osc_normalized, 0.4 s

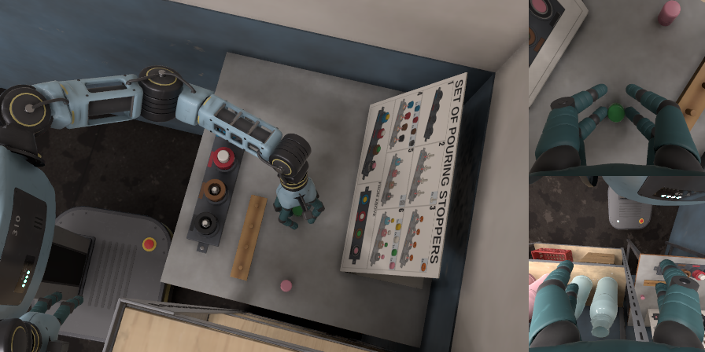R 234 -134 348, 0 0 -100, 0 100 0, 112, tips 19 -66 131, 19 66 131, -19 66 131, -19 -66 131. L 611 192 29, 20 -38 -91, -89 -46 0, 23, tips 19 19 131, 19 -20 131, -19 -21 131, -19 19 131. Base. Camera 573 -37 1295, -5 24 -97, 99 16 -1

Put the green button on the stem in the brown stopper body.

[0.000, 0.000, 0.000, 0.000, 0.000, 0.000, -1.00, 0.000, 0.000, 0.000, 0.000, 0.000, 0.000, 0.000, 0.000, 0.000, 0.000, 0.000, 0.000, -0.283, 0.012, 0.204, 0.000, 0.000, 0.000, 0.63, 0.000, 0.005, 0.008, 0.000, -0.003, 0.009, 0.000, 0.004, 0.009, 0.000, 0.013, 0.009, 0.000, 0.000, 0.000]
